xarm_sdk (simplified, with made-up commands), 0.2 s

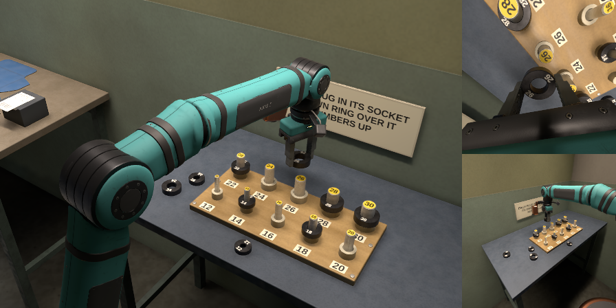R 769 -160 103, 0 0 -100, -88 48 0, 54. Camera -194 -516 830, 71 41 -58, 50 -86 0
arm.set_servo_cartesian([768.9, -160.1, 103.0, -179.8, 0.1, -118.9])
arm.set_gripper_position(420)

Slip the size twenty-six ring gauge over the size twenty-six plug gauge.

arm.set_servo_cartesian([736.2, -179.7, 97.9, -179.9, 0.1, -122.9])
arm.set_gripper_position(381)
